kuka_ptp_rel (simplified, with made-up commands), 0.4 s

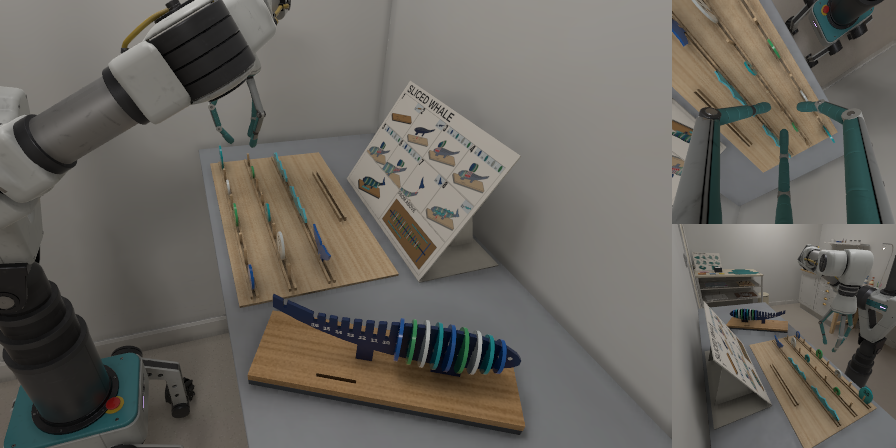R joints 129 9 -100 81 -60 90 135, 493 114 1021, -1 0 -100, -43 90 1, 46, tips 0 -30 199, 25 14 200, -26 15 199. Torso joints 225. Base. Camera 386 -779 1429, 29 76 -59, 95 -32 5

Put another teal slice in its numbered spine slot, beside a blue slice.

PTP_REL {A1 -0.28, A2 -12.90, A3 0.80, A4 -10.37, A5 0.98, A6 0.06, A7 0.05}
GRIP(46.4)
